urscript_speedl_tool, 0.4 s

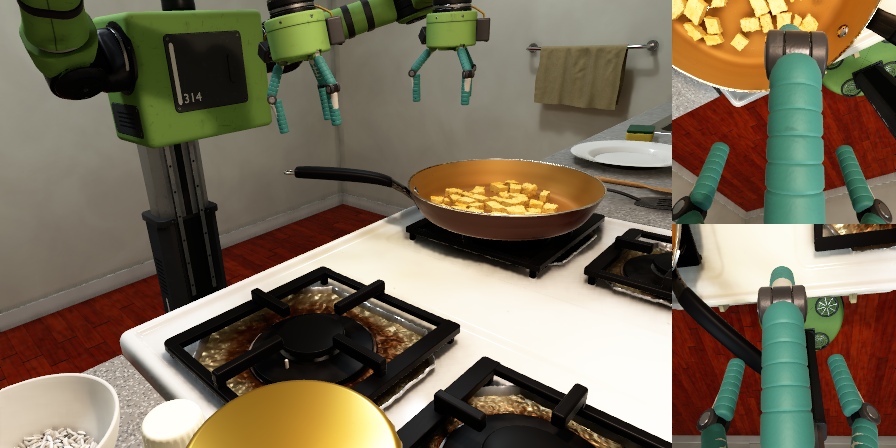R -37 121 717, 14 99 -4, -35 1 -94, 82. L 195 128 886, 0 100 0, -72 0 -69, 102. Camera 350, -2 37 93, 100 6 0

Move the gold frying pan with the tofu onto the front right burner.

speedl(in_tool([0.027, -0.174, 0.104, 0.04, 0.12, -0.36]), a=5) # right
rq_move(50) # right
speedl(in_tool([0.000, 0.000, 0.000, 0.00, 0.00, 0.00]), a=5) # left
rq_move(0) # left
